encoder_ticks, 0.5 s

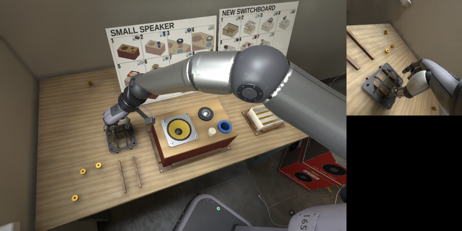R joints 109 -8 0 62 59 -34 -94, 621 -13 80, 0 0 -100, 58 81 0, 29, tips 13 10 105, 13 68 105, 6 37 62, -8 34 56. Torso joints 818. Base. Camera 354 132 630, 23 -47 -85, -82 -56 9
3289,1960,2049,2754,2721,1664,983,29,13,10,105,13,68,105,6,37,62,-8,34,56,818,0,0,2048

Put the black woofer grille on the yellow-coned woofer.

3212,1961,2056,2697,2720,1695,975,30,12,10,104,13,68,105,6,37,62,-9,34,56,818,0,0,2048
